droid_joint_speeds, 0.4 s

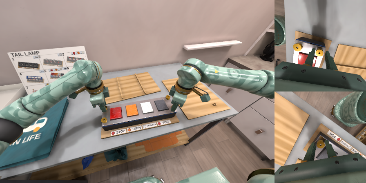R joints 89 66 -80 128 -132 111 159, 412 -275 876, 0 0 -100, -72 69 0, 32. L joints 81 22 -66 100 124 -137 -147, 497 78 879, -1 0 -100, 100 0 -1, 33. Torso joints 234. Base. Head -14 46. Camera 191 -20 1269, 68 -17 -72, -25 -97 0

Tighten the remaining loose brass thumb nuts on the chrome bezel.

[0.09, 0.01, -0.09, 0.00, 0.05, -0.04, -0.71, 0.71, 0.08, 0.03, -0.09, 0.00, -0.02, 0.12, 0.64, 0.71, -0.002, 0.000, 0.000, 0.000, 0.00, 0.00]
